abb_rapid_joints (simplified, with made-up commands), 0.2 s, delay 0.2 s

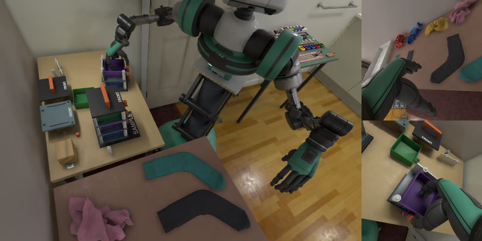R joints -36 48 41 133 47 -93 50, 296 -433 922, -21 20 -96, 72 -63 -29, 58, tips 15 10 124, 24 84 125, 6 83 125, -10 40 66, -22 40 59. L joints -2 44 39 127 56 -98 3, 380 430 1045, 0 0 -100, -100 0 0, 96, tips 15 12 123, 21 -106 124, 4 -106 126, -13 -107 122, -28 -104 102. Torso joints 294. Base. Camera 833 204 1599, -56 -22 -80, -58 80 18
T_ROB_R: MoveAbsJ [-35.6,48.4,41.4,132.7,47.1,-92.7,50.1], v10, fine, tool0;
T_ROB_R: g_MoveTo 58.4;
T_ROB_R: Set_thumb [14.8,10.1,124.1];
T_ROB_R: Set_index [24.1,83.6,125.3];
T_ROB_R: Set_middle [6.4,83.4,125.3];
T_ROB_R: Set_ring [-9.8,40.3,66.0];
T_ROB_R: Set_little [-21.8,39.6,59.4];
T_ROB_L: MoveAbsJ [-1.8,44.0,39.2,126.9,56.4,-98.5,3.0], v10, fine, tool0;
T_ROB_L: g_MoveTo 96.0;
T_ROB_L: Set_thumb [15.0,12.1,123.0];
T_ROB_L: Set_index [21.1,-105.7,124.2];
T_ROB_L: Set_middle [3.6,-106.4,125.8];
T_ROB_L: Set_ring [-12.5,-106.9,121.6];
T_ROB_L: Set_little [-28.1,-104.4,102.2];
Set_torso [294.1];
Set_base [0.0,0.0,0.0];

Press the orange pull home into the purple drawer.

T_ROB_R: MoveAbsJ [-35.8,48.9,40.3,132.1,46.6,-92.2,50.5], v30, fine, tool0;
T_ROB_R: Set_thumb [14.9,10.2,124.2];
T_ROB_R: Set_index [24.0,83.7,125.3];
T_ROB_R: Set_middle [6.3,83.9,125.0];
T_ROB_R: Set_ring [-9.8,40.4,66.1];
T_ROB_R: Set_little [-21.6,39.6,59.5];
T_ROB_L: Set_thumb [15.0,12.0,123.1];
T_ROB_L: Set_middle [3.7,-106.0,125.8];
Set_base [-0.1,0.2,0.0];
